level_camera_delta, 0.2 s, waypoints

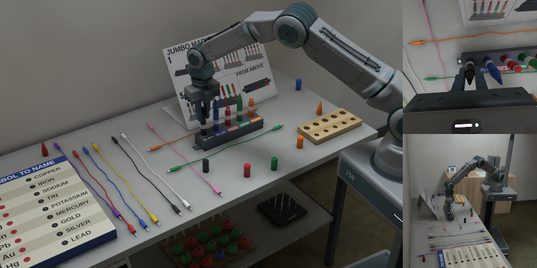R -17 942 1442, 0 100 0, 84 0 54, 19. Base. Camera 1055, -1 58 82, 100 2 0

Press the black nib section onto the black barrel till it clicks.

R500504499500500499481 B500500500
